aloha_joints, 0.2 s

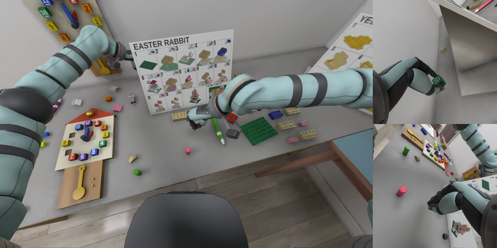R joints 93 62 -79 128 89 -53 32, 418 -34 846, 0 0 -100, 27 96 0, 0, tips 11 36 104, 18 42 106, 3 42 105. L joints 82 48 -52 54 121 -66 -20, 717 196 848, 4 -14 -99, -64 76 -13, 8, tips 13 -24 104, 13 -53 105, 6 -37 55. Torso joints 145. Base. Head 0 45. Camera 207 -1 1236, 50 0 -87, 0 -100 0
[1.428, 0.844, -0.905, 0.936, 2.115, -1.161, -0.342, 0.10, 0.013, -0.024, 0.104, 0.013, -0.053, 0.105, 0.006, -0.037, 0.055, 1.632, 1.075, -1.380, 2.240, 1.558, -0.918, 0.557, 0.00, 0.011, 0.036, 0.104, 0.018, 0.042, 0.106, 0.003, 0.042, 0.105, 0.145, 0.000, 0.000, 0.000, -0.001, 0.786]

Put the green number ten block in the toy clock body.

[1.378, 1.023, -0.917, 1.183, 2.101, -1.187, -0.223, 0.00, 0.014, -0.034, 0.101, 0.014, -0.045, 0.102, 0.006, -0.037, 0.053, 1.633, 1.075, -1.380, 2.240, 1.559, -0.919, 0.557, 0.01, 0.012, 0.039, 0.102, 0.018, 0.040, 0.104, 0.003, 0.042, 0.104, 0.144, 0.000, 0.000, 0.000, -0.003, 0.786]
